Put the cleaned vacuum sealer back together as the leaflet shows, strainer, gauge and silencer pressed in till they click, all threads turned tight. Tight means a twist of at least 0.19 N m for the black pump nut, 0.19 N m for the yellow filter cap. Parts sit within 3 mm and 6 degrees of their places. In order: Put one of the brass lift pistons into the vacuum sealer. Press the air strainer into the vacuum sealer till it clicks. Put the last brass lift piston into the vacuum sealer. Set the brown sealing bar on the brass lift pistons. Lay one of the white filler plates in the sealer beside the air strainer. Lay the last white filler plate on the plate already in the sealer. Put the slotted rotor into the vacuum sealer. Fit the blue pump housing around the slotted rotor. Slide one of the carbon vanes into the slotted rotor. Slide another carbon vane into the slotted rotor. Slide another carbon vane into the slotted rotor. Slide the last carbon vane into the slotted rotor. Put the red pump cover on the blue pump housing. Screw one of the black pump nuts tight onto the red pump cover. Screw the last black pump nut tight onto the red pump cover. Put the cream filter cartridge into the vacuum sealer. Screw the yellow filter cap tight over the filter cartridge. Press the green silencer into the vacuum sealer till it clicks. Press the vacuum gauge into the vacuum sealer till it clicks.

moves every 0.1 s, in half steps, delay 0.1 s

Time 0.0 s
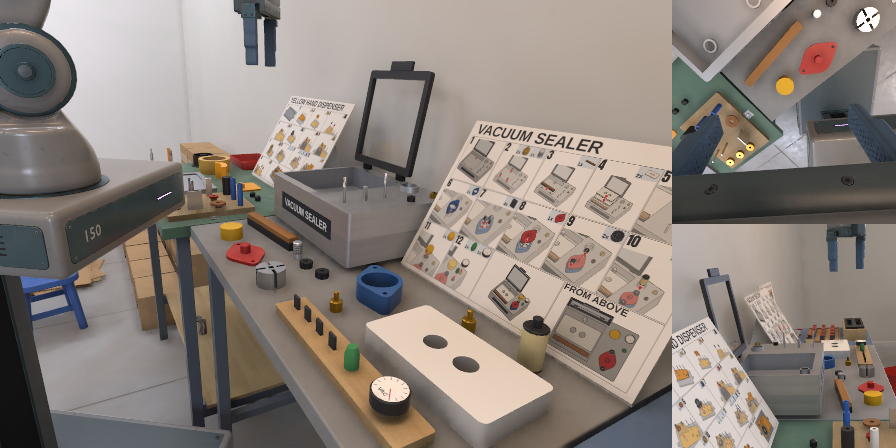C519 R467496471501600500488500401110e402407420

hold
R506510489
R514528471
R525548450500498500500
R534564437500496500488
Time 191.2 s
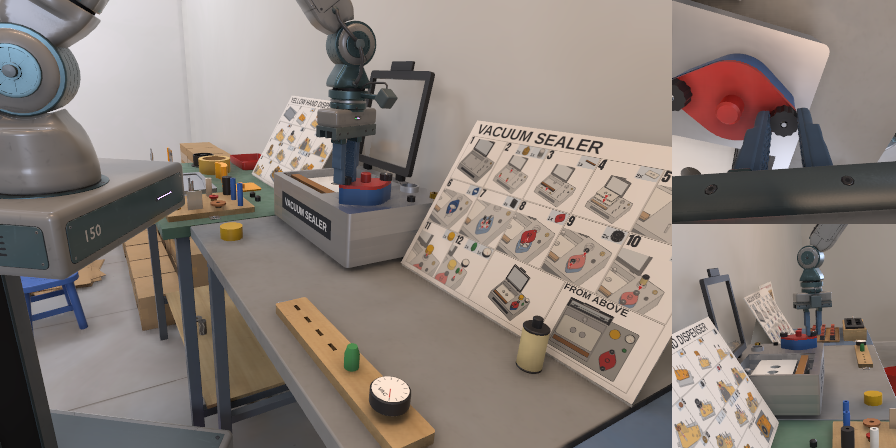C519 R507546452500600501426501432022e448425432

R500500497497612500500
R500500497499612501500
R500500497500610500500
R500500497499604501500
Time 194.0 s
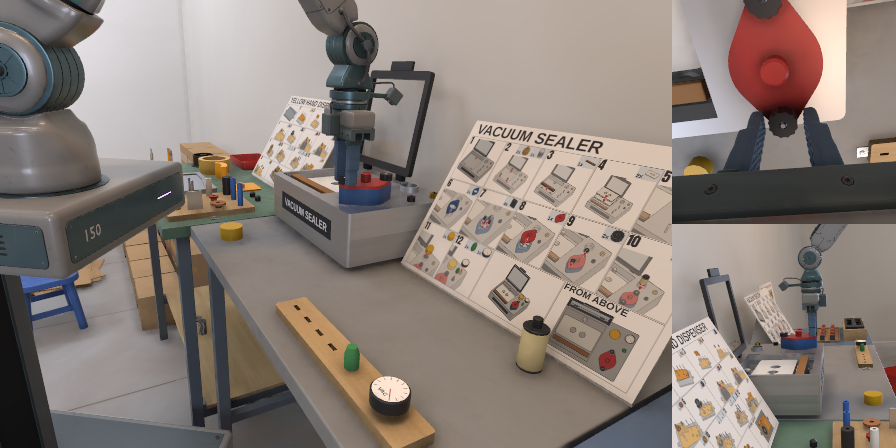C519 R508546451500600500553501415033e452426421

R499500499500382500500
R500500500501384501500
R500500500501392501500
R500500500501404499500
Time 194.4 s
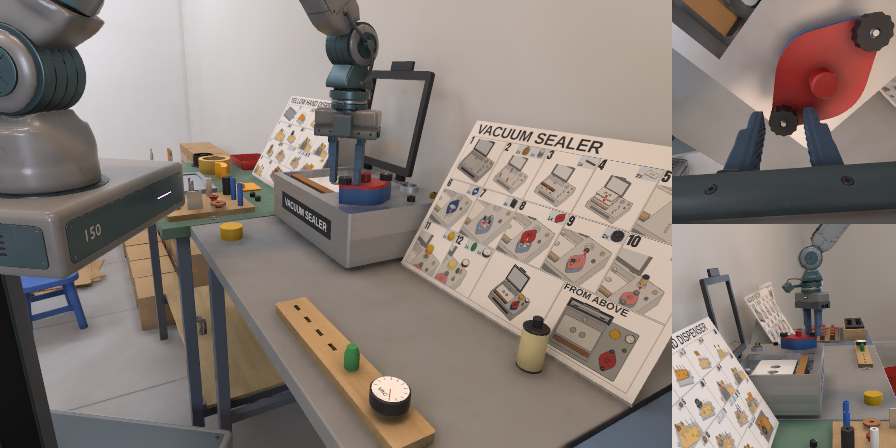C519 R507546451499600500599501484033e455428414

R500500500501428499500
R500500500500454500467
R500500500500478500500
hold
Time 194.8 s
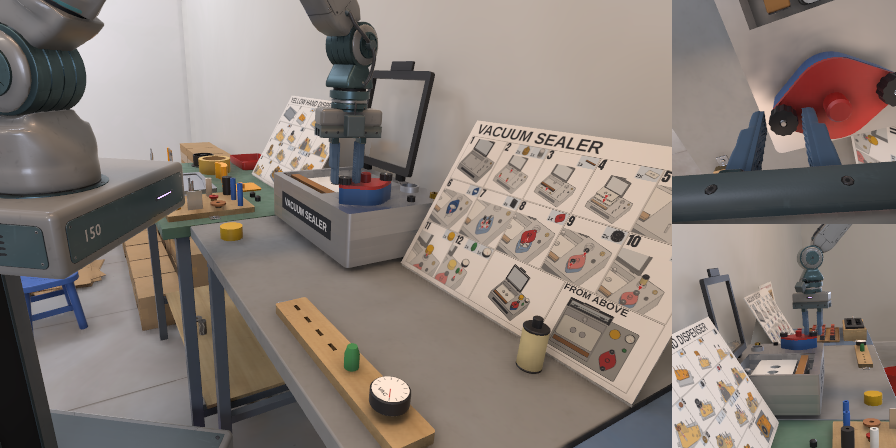C519 R508546451500600500595501530024e457430409

hold
R500500500500504500500
R500500500500528500500
R500500500500558500500
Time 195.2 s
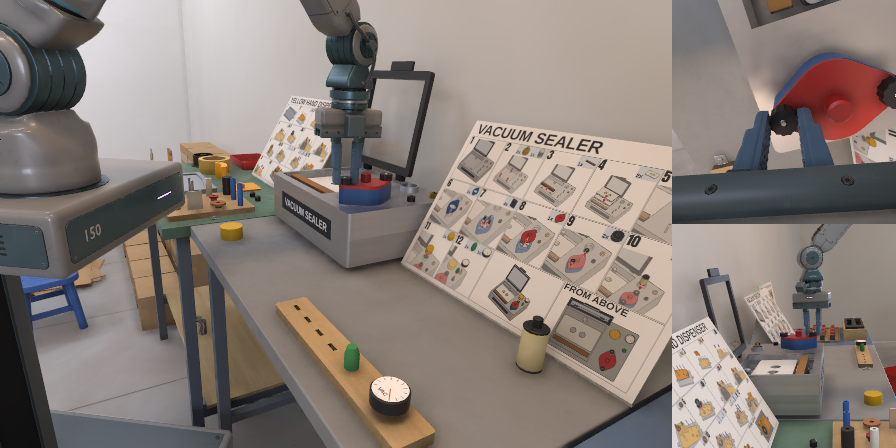C519 R507546451500600500596501528023e457430409

R500500500500586500500
R500500500500604500500
R500500500500614500500
R501500501499616501500
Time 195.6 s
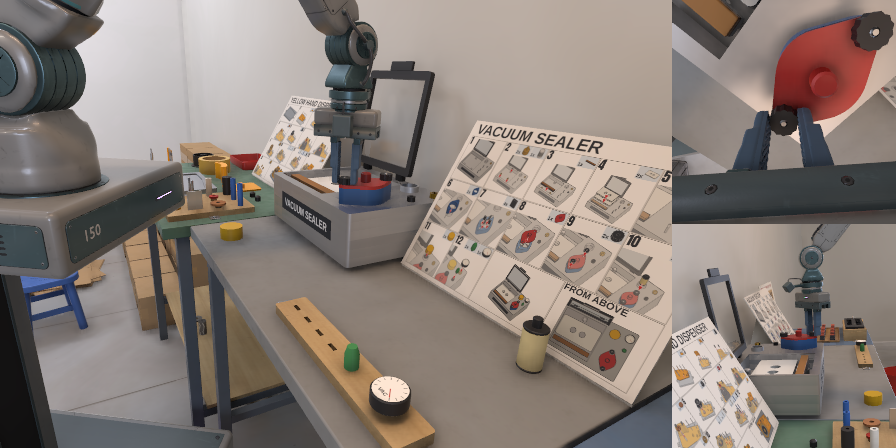C519 R507546451500600501593500464023e455428414

R501500501499616501500
R503500500500616500500
R503500500500616500500
R503500500500614500500
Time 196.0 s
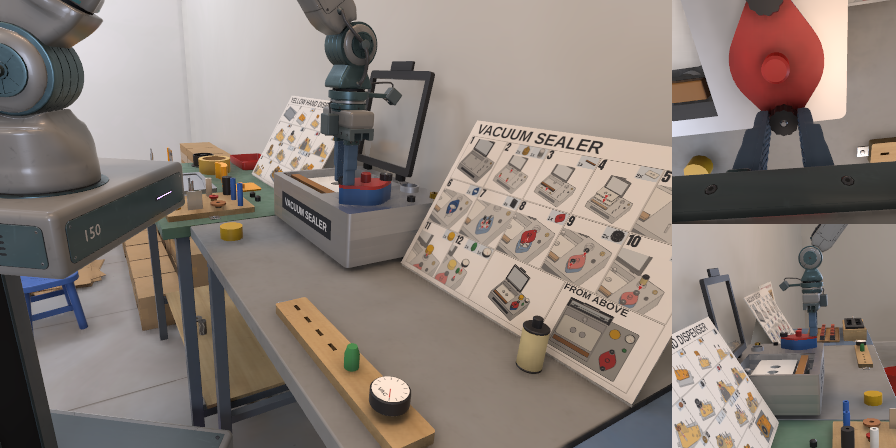C519 R507546451500600501534501406023e452426422

R504500499499614499500e489498529
R503500497499616499500
R503498497500616500500
R503498497500614500500
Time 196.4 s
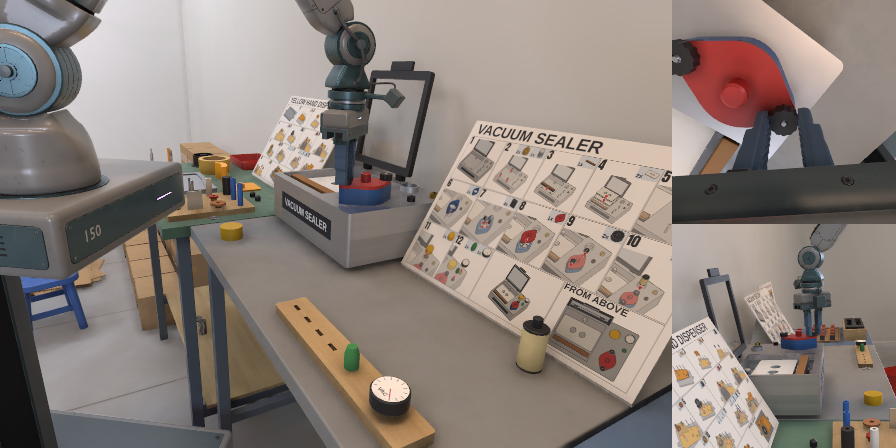C519 R507546452500600501453501412023e449425429

R503498497499606499500
R502498496497594500500
R502498496497570500500
R502498496500546500500
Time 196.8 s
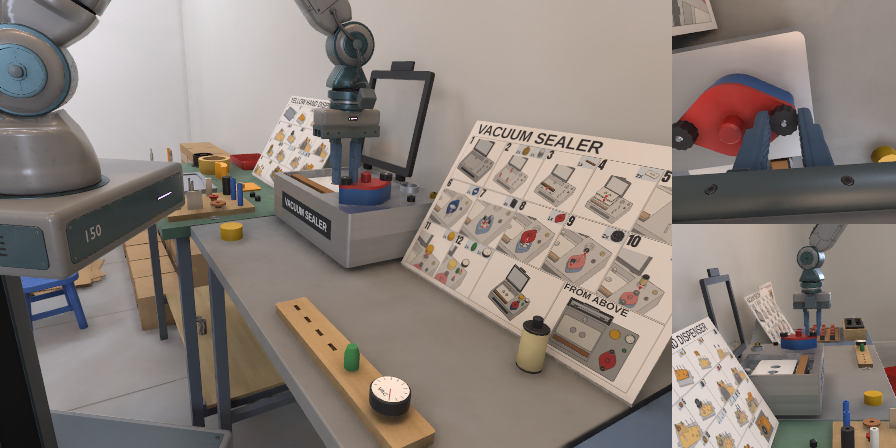C519 R507546452501600500406501466023e447425436

R502498496500522500500
hold
hold
R502498496497508500500
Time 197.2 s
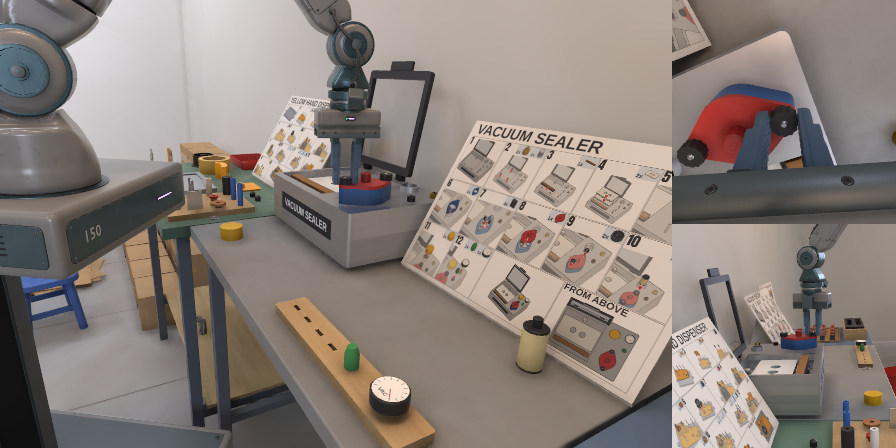C519 R507546452501600501402501480023e447425437

R500498494497518500500
R502498496497522500500
R500498497499522501500
R500498497499518501500
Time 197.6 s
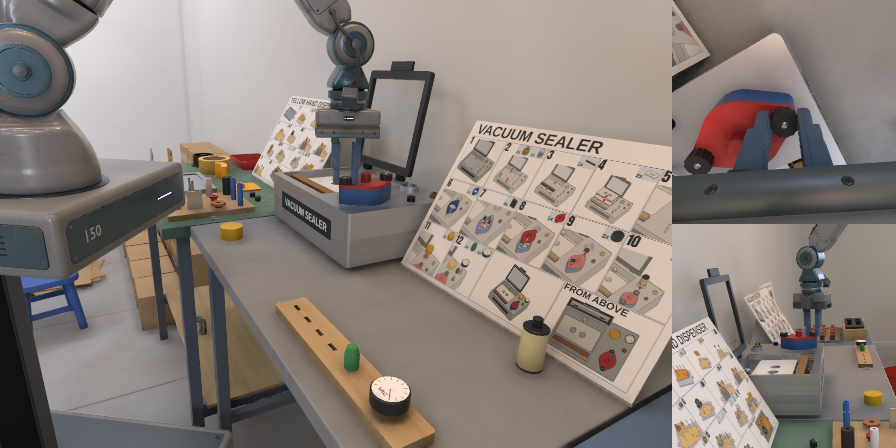C519 R507546451501600499400501493022e446425439

R500498497500514500500
R500498497500508500500
hold
hold
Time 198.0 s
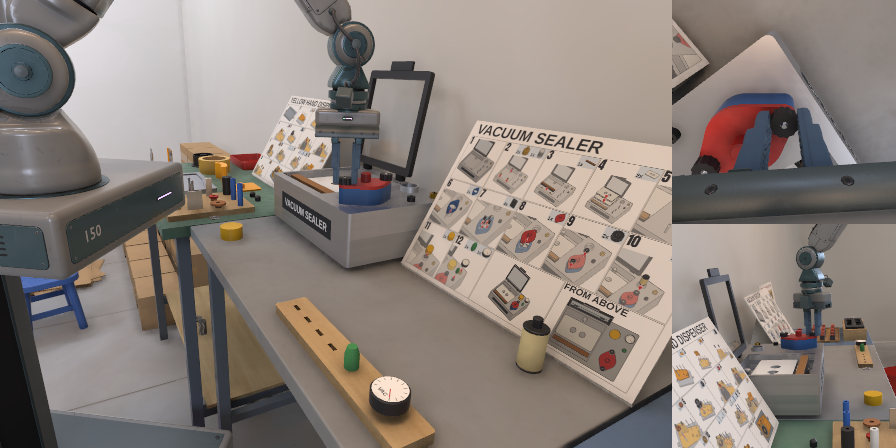C519 R507546451500600500400500501022e446426440

R500498497500506500500
R500498497500512500500
hold
hold
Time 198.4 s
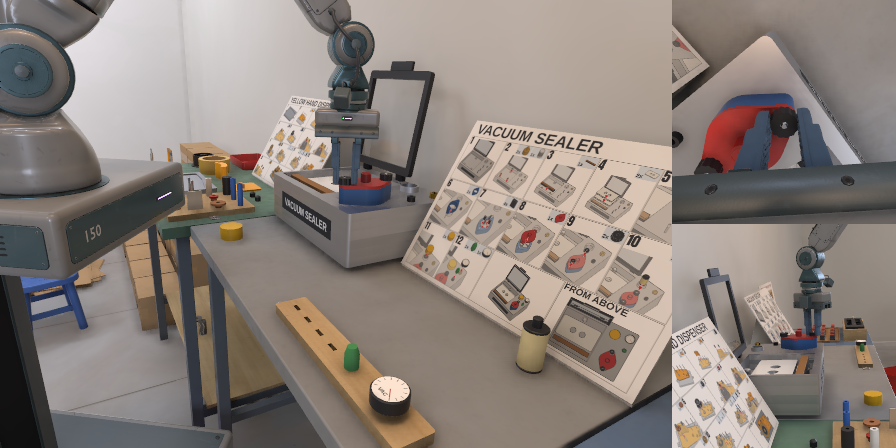C519 R507546451500600500400500506022e446426440

R501498499500502500511
hold
hold
hold
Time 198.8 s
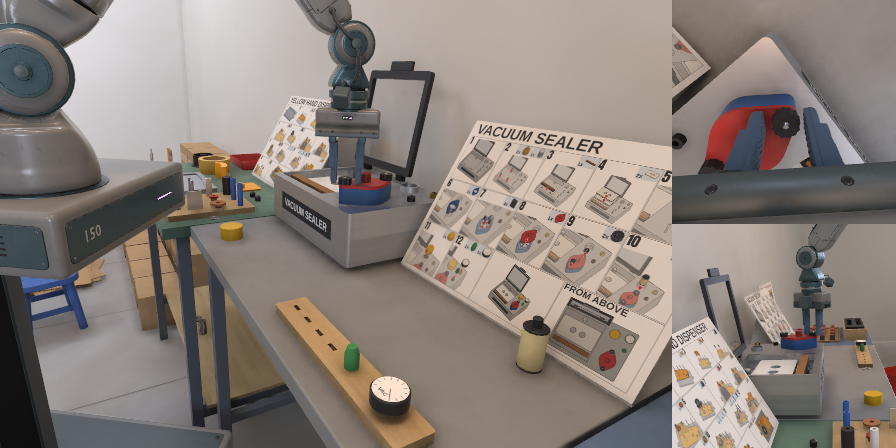C519 R508546451500600500400500507033e446426440

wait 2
R499486499
R505472493500498500500
R520468471500490500500
R538476447500480500500
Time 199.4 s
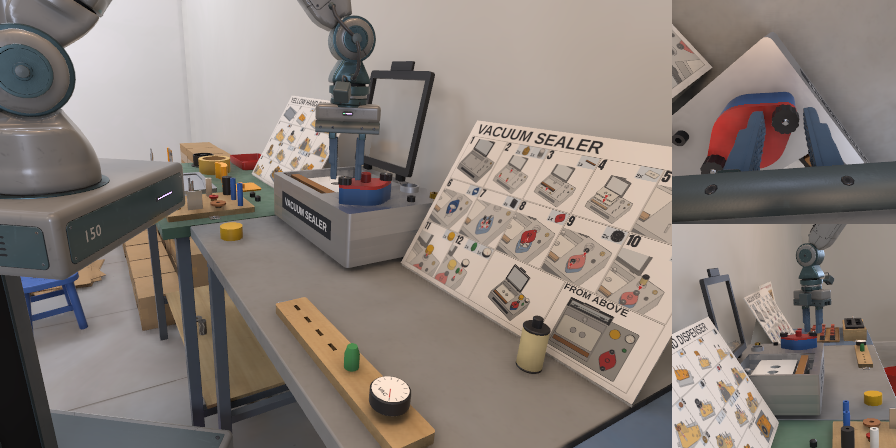C519 R508543451500600500400500506033e445424439

R553494422500470500500
R566508406500464500500
R570520399500462500500
R570524399500462500496
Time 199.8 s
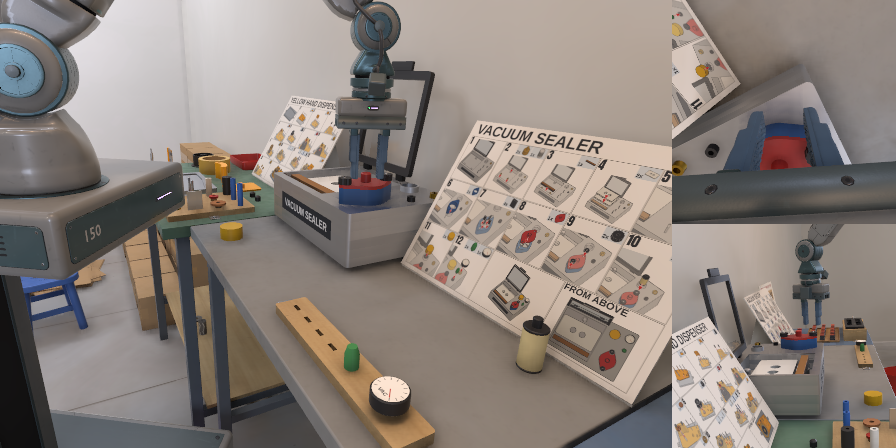C519 R518541436500600499401500487033e450426431

R569526397500462500500
R569528397500462500500
R569530400501462499500
R569530400501462499500
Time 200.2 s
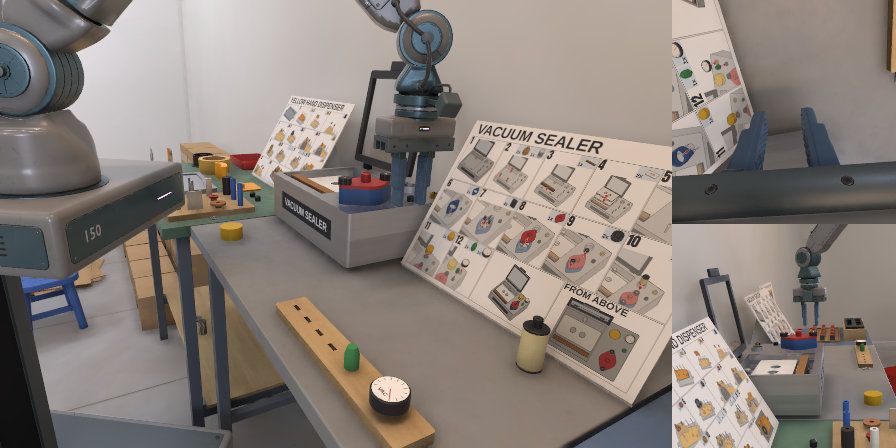C519 R533547414500600500408500460029e463435419

R569532400499462499500
R569534400499462499500
R569534403500462500500
R566534403501462499500
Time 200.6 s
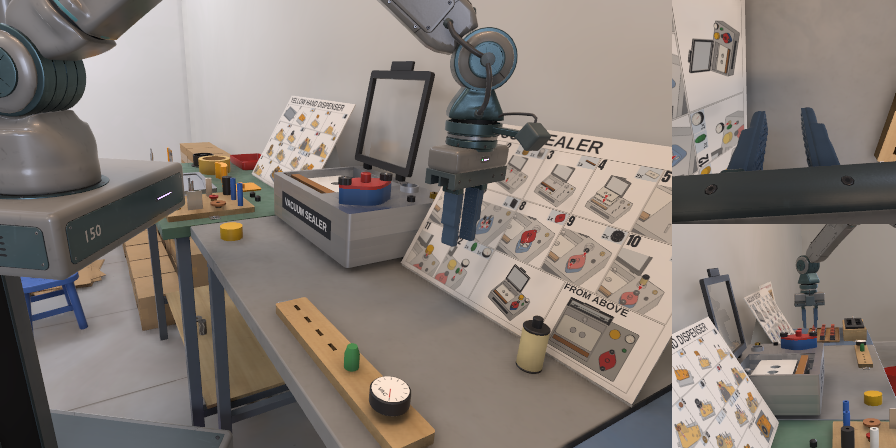C519 R547553393500600500423500436029e473449406

R561532412501466499500
R553528425499470499500
R541524441499476499500
R530518456499484499500
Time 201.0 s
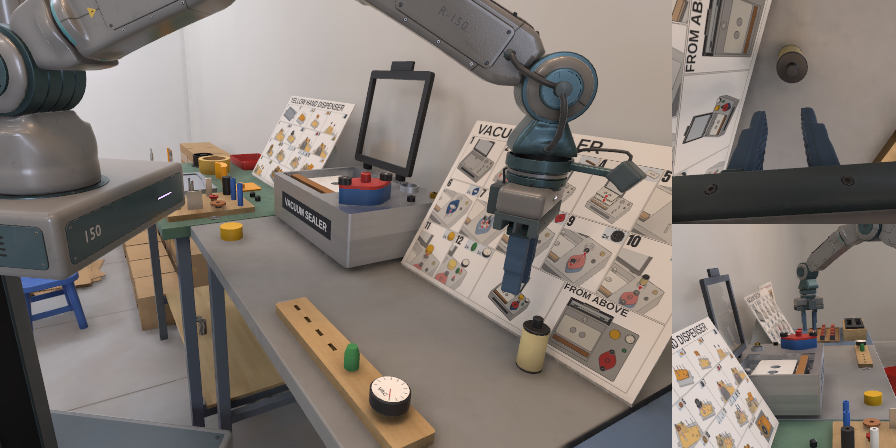C519 R560560374500600500442500419029e481467393

R517508477500492500500
R507502493
hold
hold
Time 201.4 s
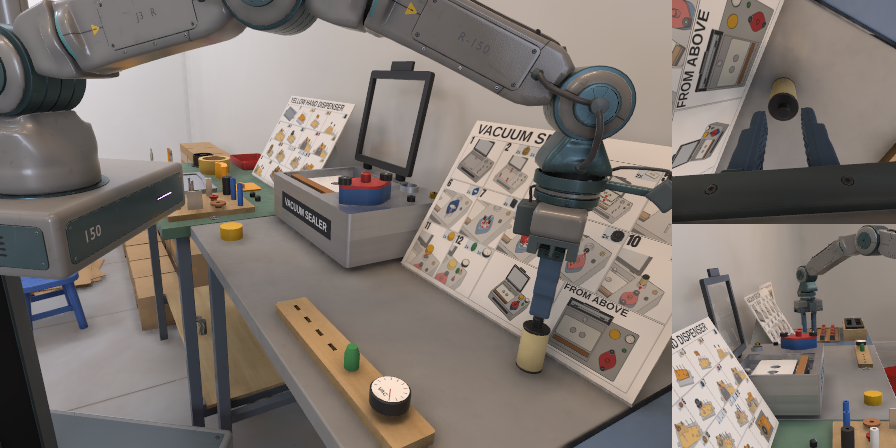C519 R564562368500600500448500415029e483477390

R499510501499500499500
R497518503
R499518501
R500516500
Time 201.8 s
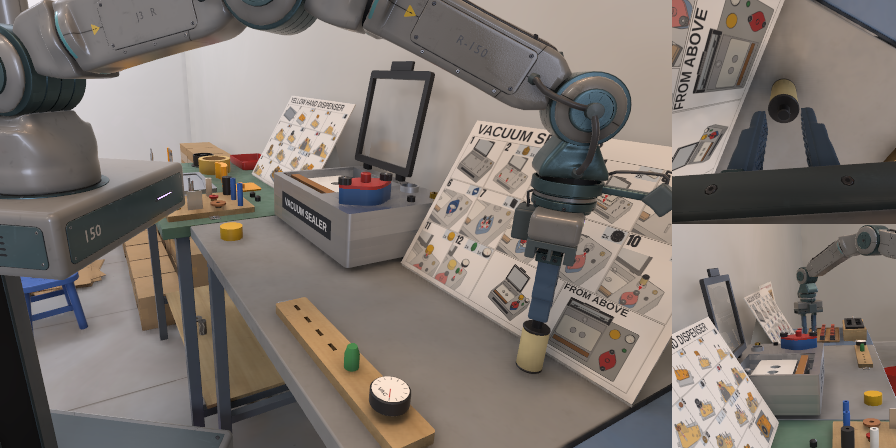C519 R564564368500600499448500415029e483477390

R500514500
R500512500
hold
hold
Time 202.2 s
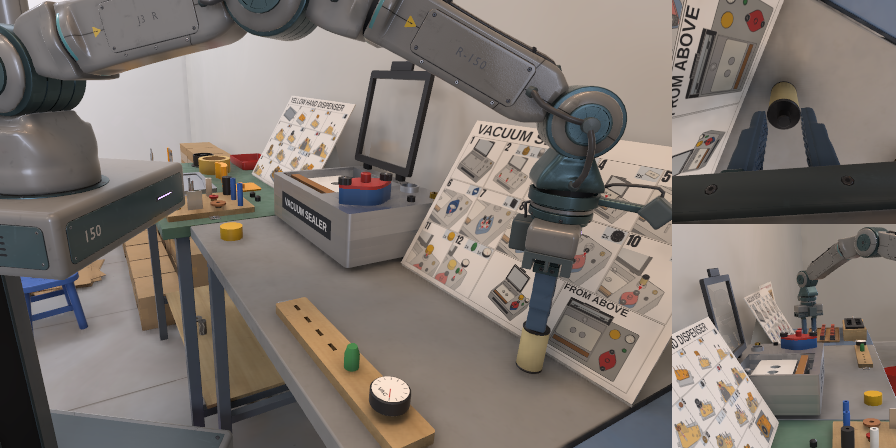C519 R564567368500600499448500415029e484478390

R500500500500500500471
hold
hold
hold
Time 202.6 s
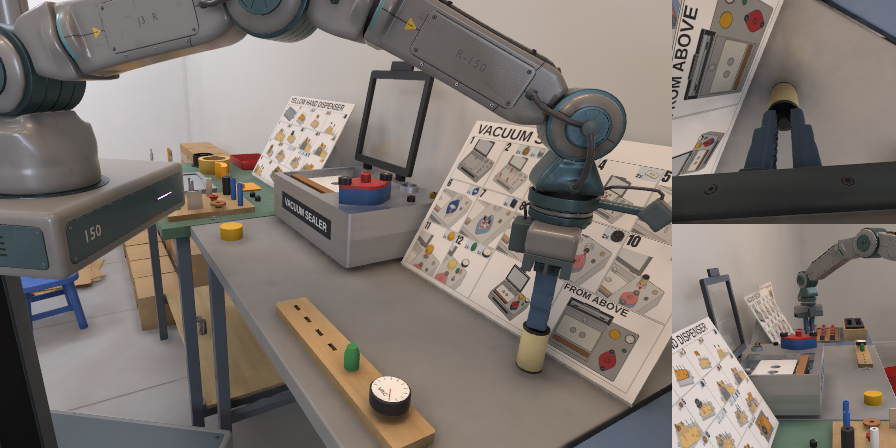C519 R564568368500600499448500415010e484479390

hold
hold
R500488500
R498474504
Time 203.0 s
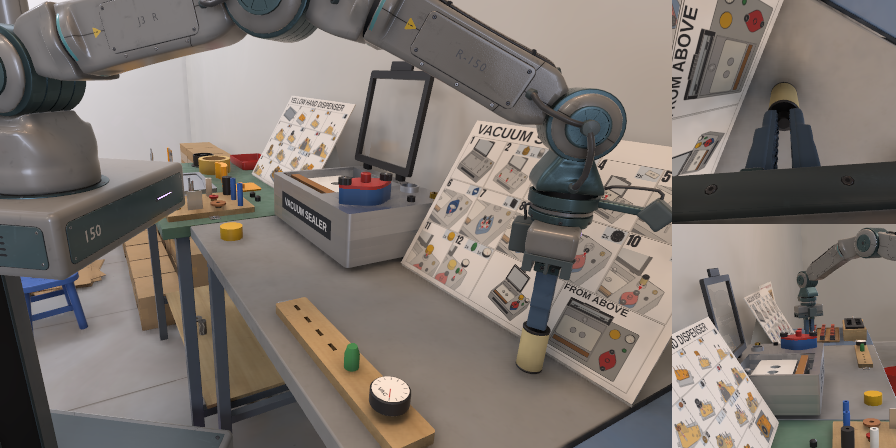C519 R564568368500600499448500415010e484479390

R493452525500494497500
R488436552500488500500
R485428581500480500500
R479432602500474500500
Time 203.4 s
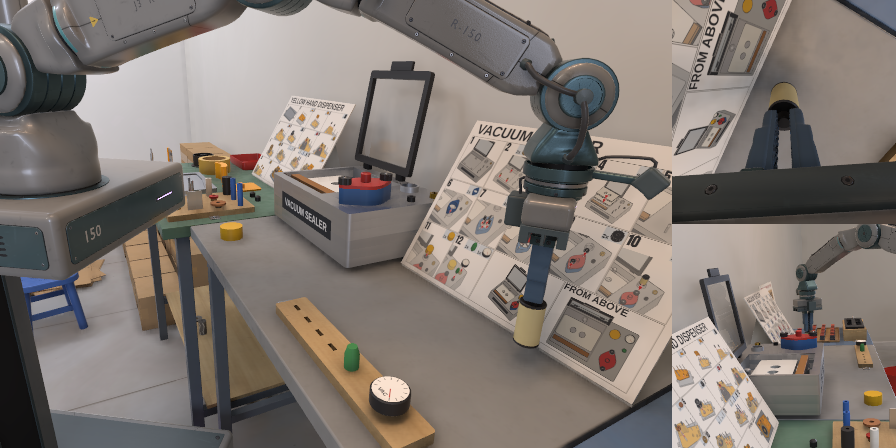C519 R563559373501600500452500412010e482469392

R477436612500472500500
R475440615501472501500
R474448618501470501500
R474452618500470500500
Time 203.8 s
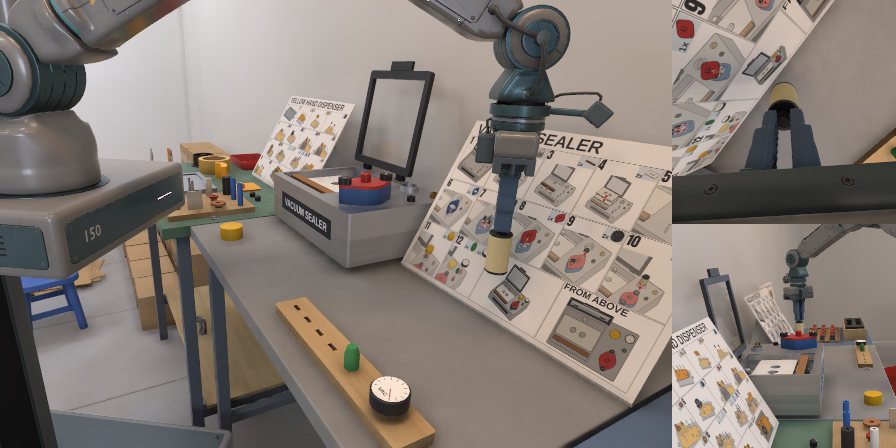C519 R558545396501600500470500405010e476453403

R476454622500470500500
R476458622500470500500
R476462622501470501500
R474466623501468501500
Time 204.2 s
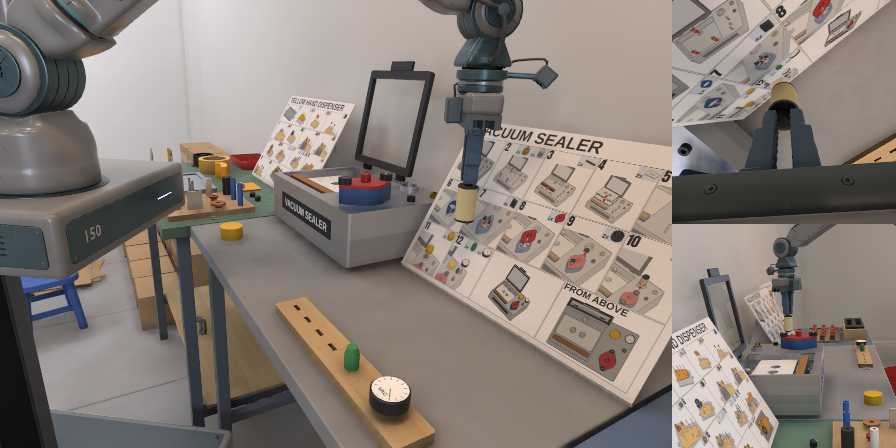C519 R553536422502600500492500400010e471444414

R475470625500468500500
R474476626500468500500
R474486626500468500500
R475496625500470500500
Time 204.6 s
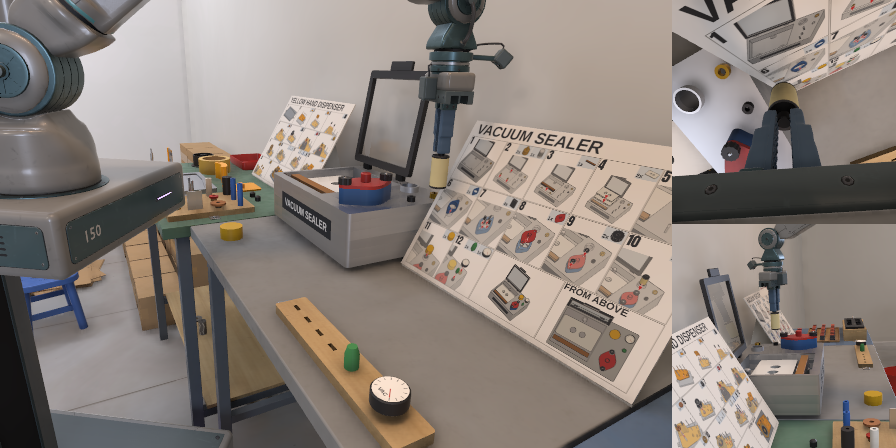C519 R548529448501600500515500401010e468441425

R477510612500472500500e504516543
R480524594500476500500
R487532566503482500500
R491534543503490500500
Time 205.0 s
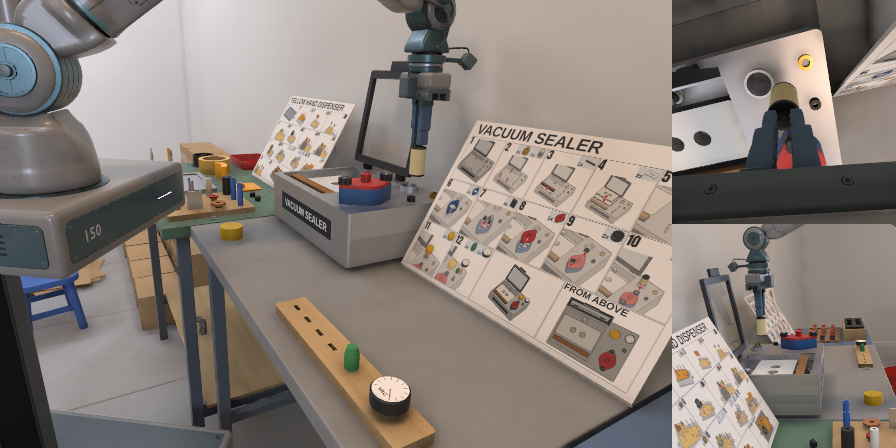C519 R543531472501600500535500406010e468444435

R495522521500496500500
hold
hold
hold
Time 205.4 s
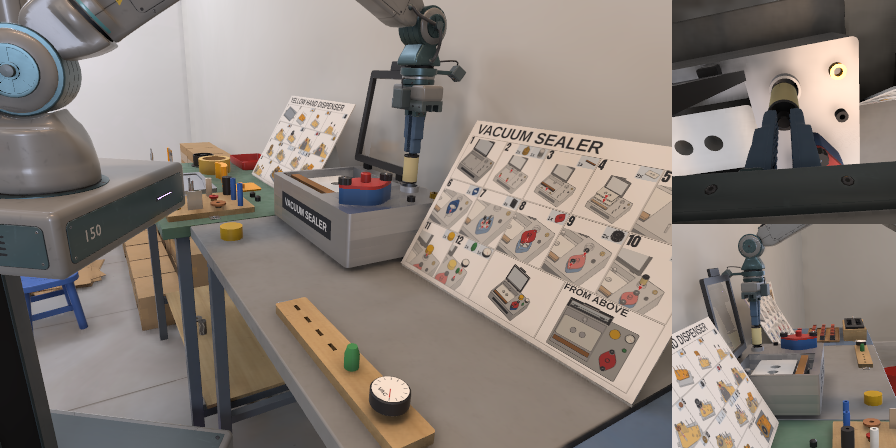C519 R542535478501600501539500408010e469447438

hold
R500500500
R501504501
R503510500499500501500
R503512500
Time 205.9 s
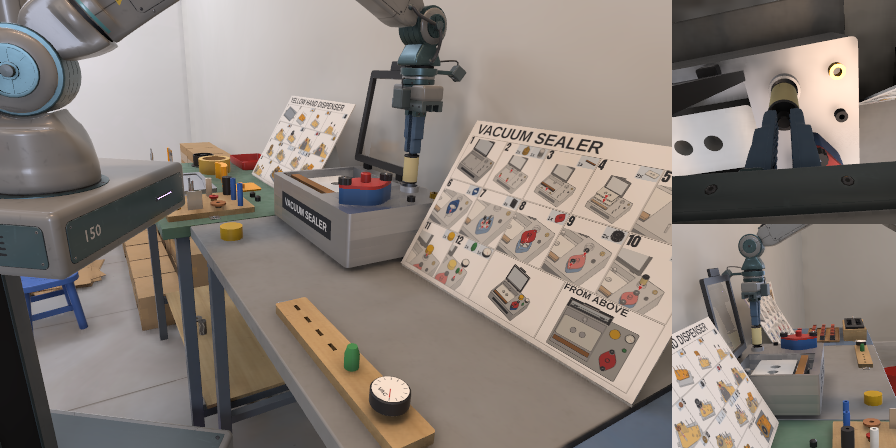C519 R542536478501600501539500408010e469447438

R500510500
R500508500
R499510499
R500512500
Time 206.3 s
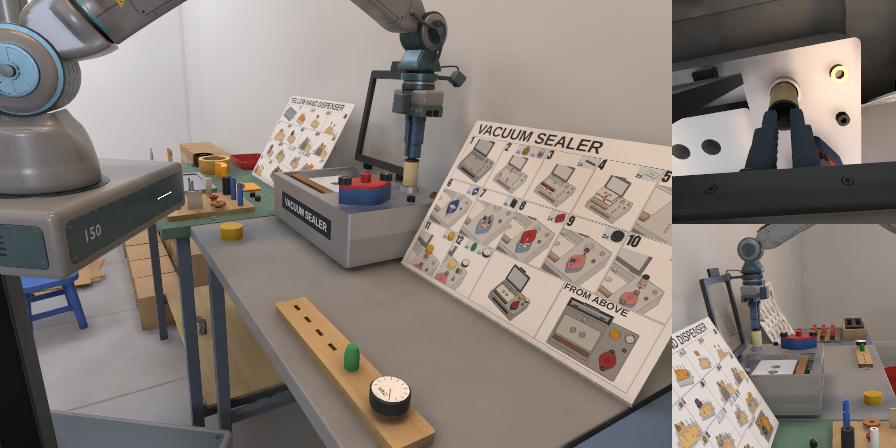C519 R542538478500600500539500408010e470449438

R500512500
R500512500
R500512500
R500510500
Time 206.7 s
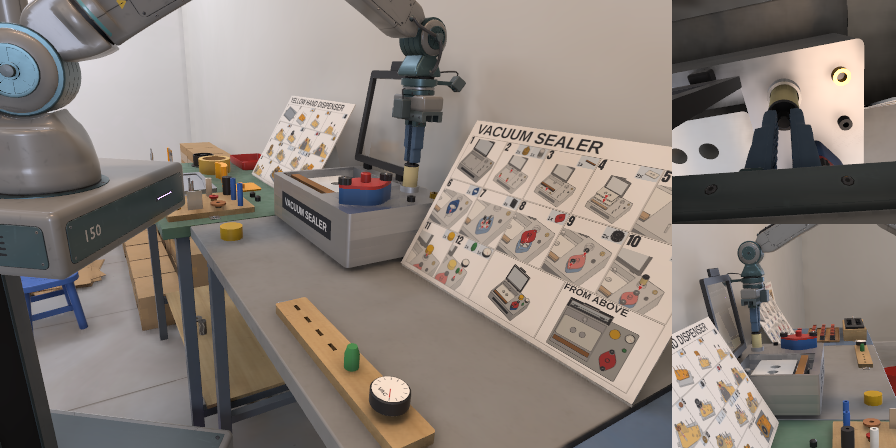C519 R542541478500600500539500408010e471450438

R500510500
R499512499
R499512499
R500510500
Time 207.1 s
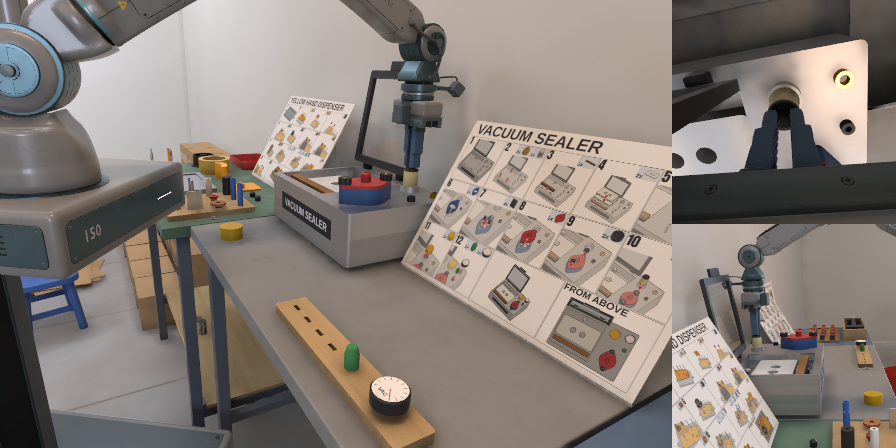C519 R542543478500600500539500408010e471450439

R500510500
R500512500
R500512500
R500512500
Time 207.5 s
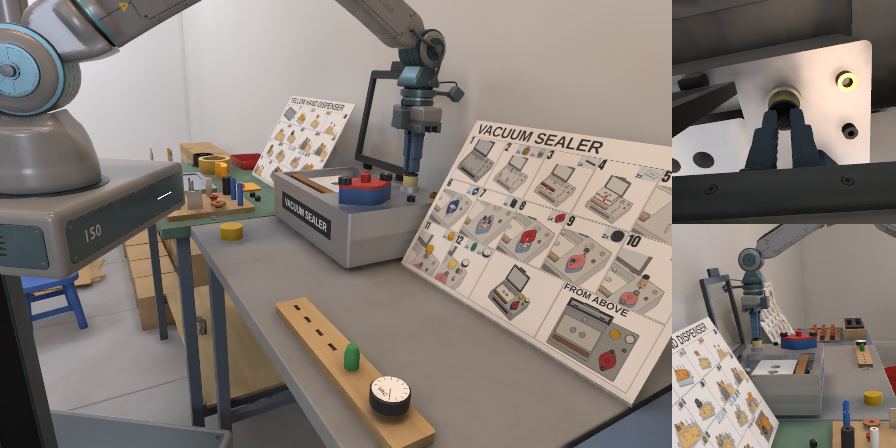C519 R542546478500600500539500408010e472451439

R500512500
R499512499
R499510499
R500510500
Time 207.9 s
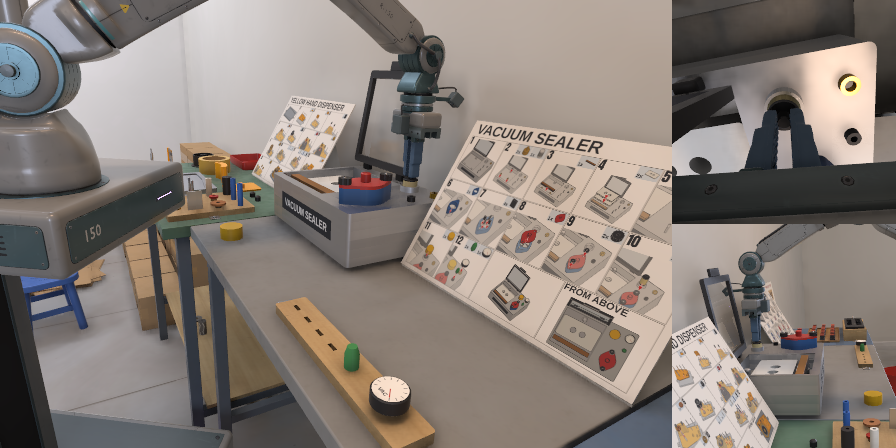C519 R542548478500600500539500408010e472453439

R500510500
R500512500
R500512500
R500512500
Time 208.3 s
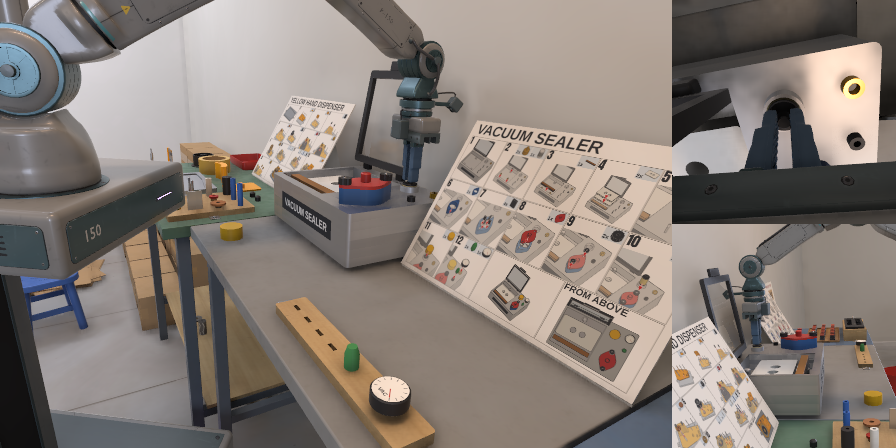C519 R542551478500600500539500408010e473454439

R500510500
hold
R500502500
hold
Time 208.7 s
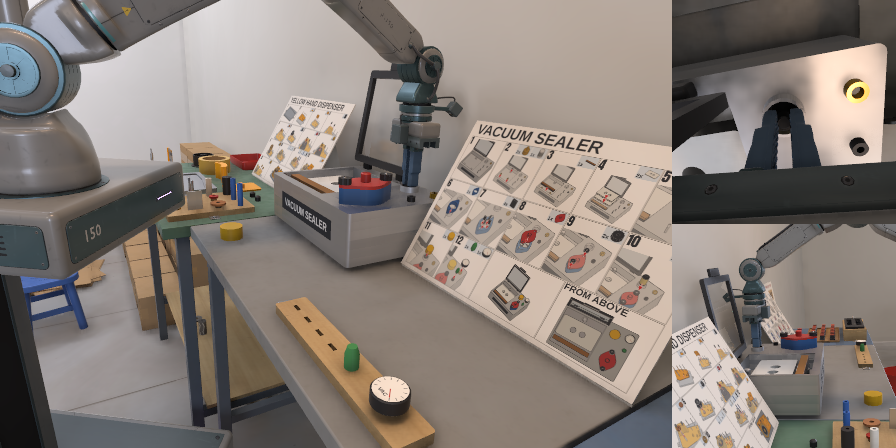C519 R542553478500600500539500408010e473455440

hold
R500502500500500500512
hold
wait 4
R500488500
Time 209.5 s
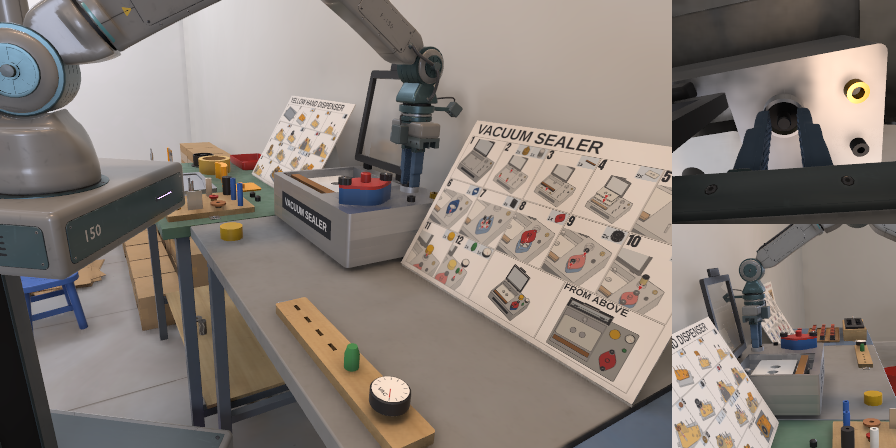C519 R542553478501600500539500408022e474455440

R497474500500498500500
R477450499500494500500
R452438498500488500500
R418448496500480500500
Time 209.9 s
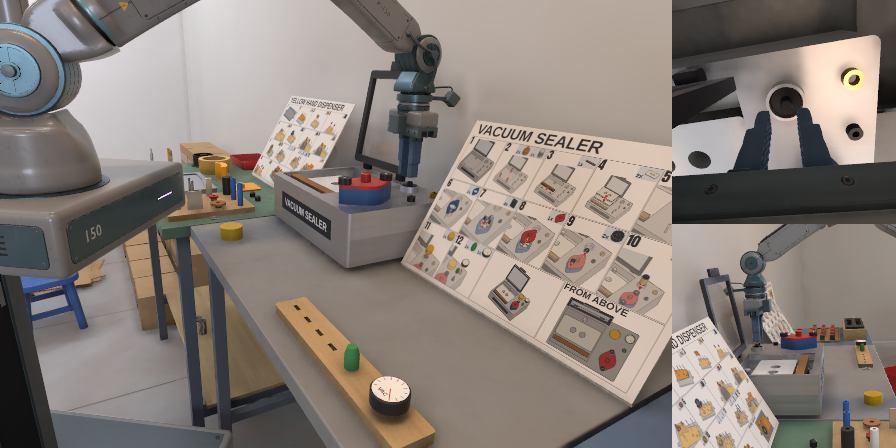C519 R539546478500600500542500409022e471451439

R388472493500474500513
R373494494500470500500
R370508494500468500526
R373520494500468500500
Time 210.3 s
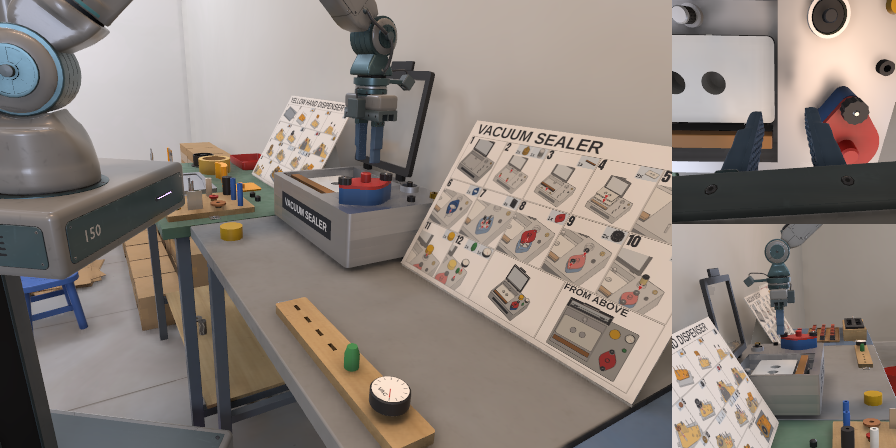C519 R516541477501600500559499419050e459434435

R373528494500470503508
R374536492500470503500
R376542494500470500500
R379546494500472500500
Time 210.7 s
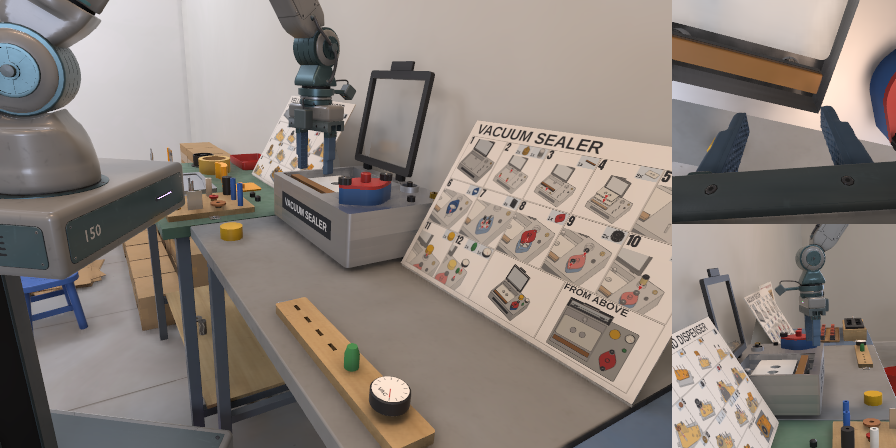C519 R489548476501600500576500435062e448425433

R381550494500472500500
R387560494499472501500
R393564495499474501500
R405566497501478501500
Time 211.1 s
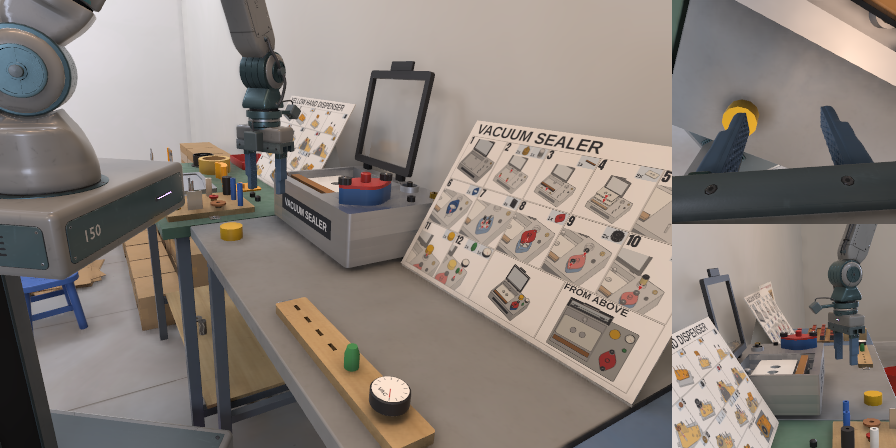C519 R465559475501600500588499452062e442423439

R422564495501482501500
R445556496500486500500
R463544498500490500500
R483524499
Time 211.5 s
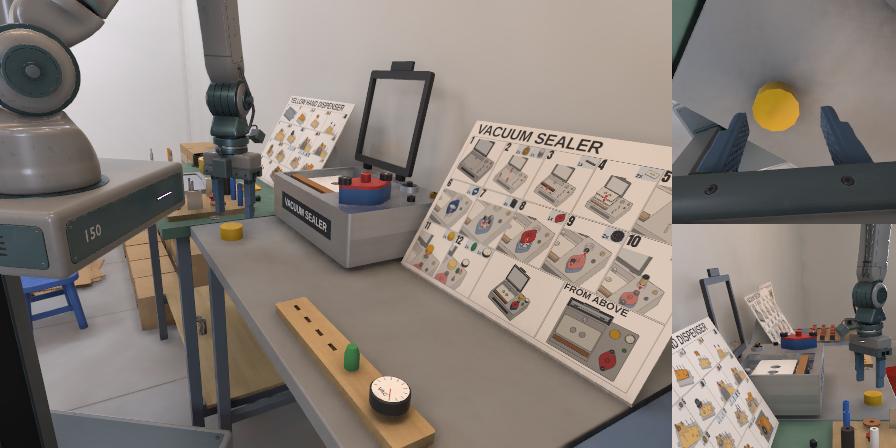C519 R450572475501600501593500463062e440427453

R496508498
hold
hold
R501512501
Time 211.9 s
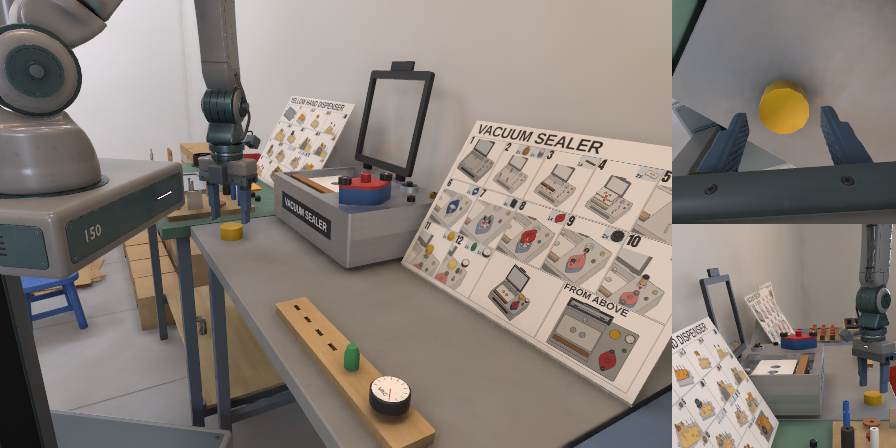C519 R448574474500600501593500464062e440430457

R501526501497502500500
R500530500
R500526500
R500518500
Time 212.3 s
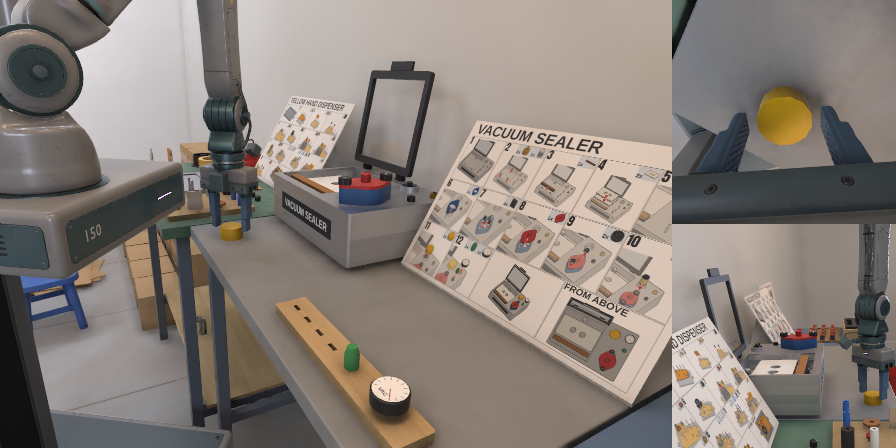C519 R448579475500600500593500463062e440433462

R500514500
hold
hold
hold
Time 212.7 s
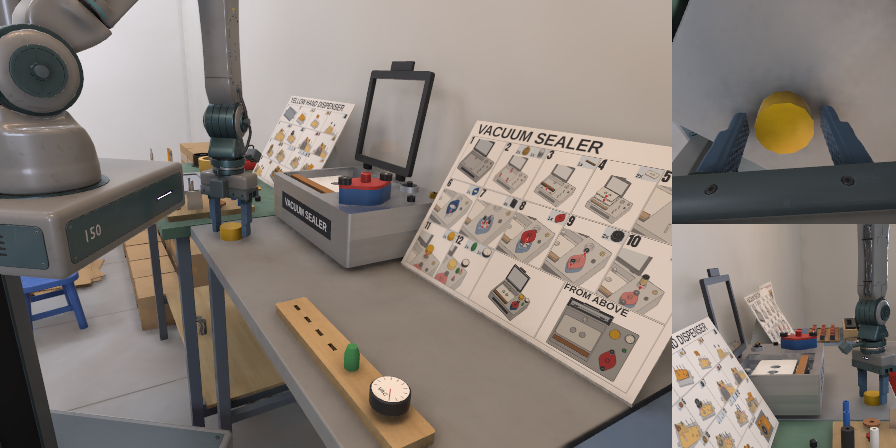C519 R448582475500600500593500463062e441436465

R500500500500500500460
R500500500500500500460
R500500500500500500460
R500500500500500500490
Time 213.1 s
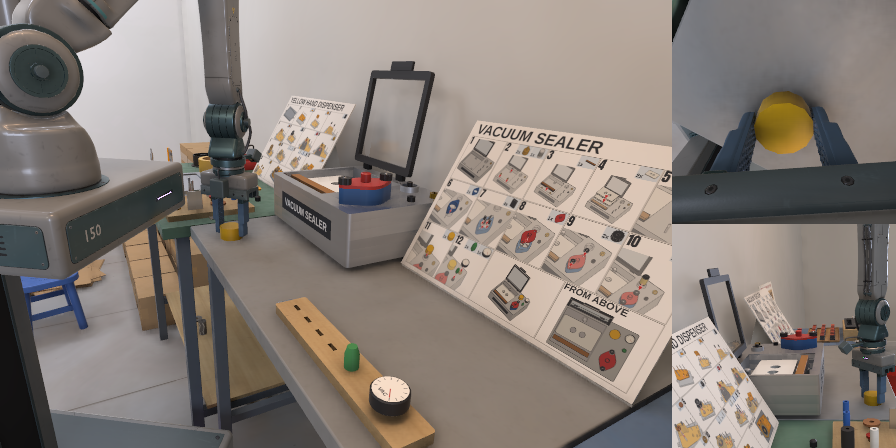C519 R448582475500600500593500463047e441436465

R500500500500500500490
R500500500500500500490
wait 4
R500488500
R501472499
R510444499501496501500
R523420501501492501500
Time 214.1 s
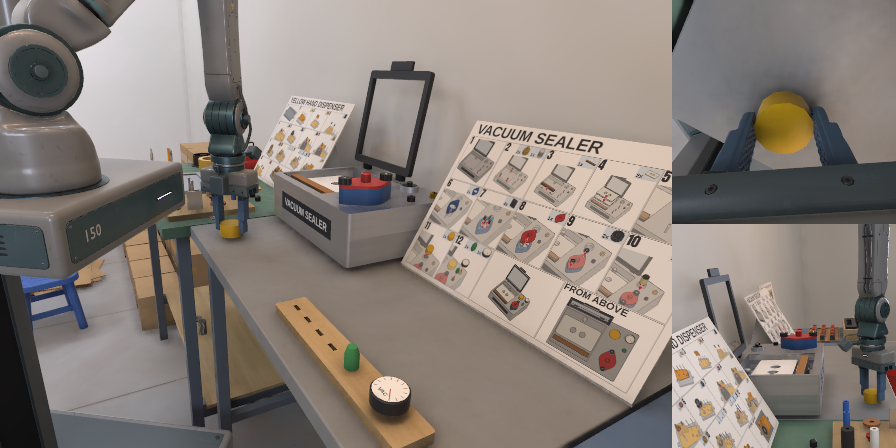C519 R449579475501600500593499463047e440433462

R551408503500486500500
R576410504500478500500
R599422505499472501500
R612436504500468500500
